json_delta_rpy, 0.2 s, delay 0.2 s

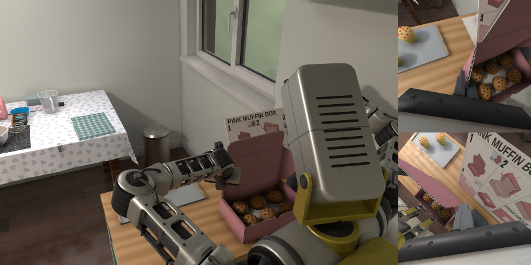R 477 -386 1179, 29 30 -91, 69 -72 -2, 0. L 468 -83 1044, 41 -41 -82, -71 -71 0, 2. Base. Camera -185 471 1711, 72 -50 -48, -57 -82 0

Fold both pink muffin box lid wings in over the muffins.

{"right": {"position": {"x": 7.3, "y": 44.9, "z": -1.9}, "rotation": {"roll": -0.4, "pitch": 0.5, "yaw": 1.3}}, "left": {"grip": 0.00}}
